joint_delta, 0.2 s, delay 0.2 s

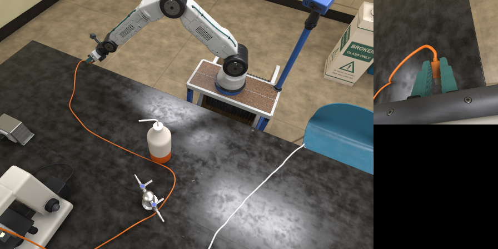R joints 73 44 90 0 -2 -165, 484 -823 884, 22 -71 -67, -97 -12 -20, 15. Camera 1267 132 1910, -51 -20 -83, -43 90 4

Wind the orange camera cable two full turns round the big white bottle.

R494484532507485494485
